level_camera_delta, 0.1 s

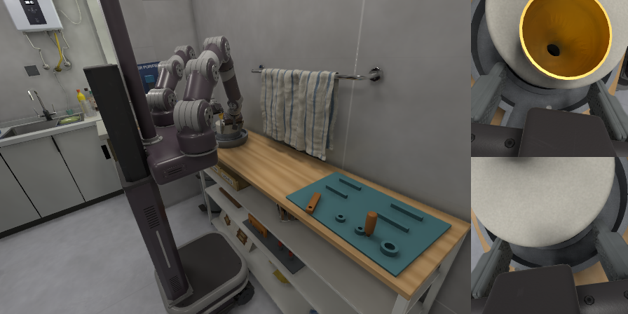R -72 430 1200, -20 82 53, 96 5 29, 94. L -136 429 1317, 33 81 -48, -76 -7 -64, 94. Base. Camera 529, -5 45 89, 99 11 0

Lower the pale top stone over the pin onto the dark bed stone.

R496493511505498502500 L503501490497503498500
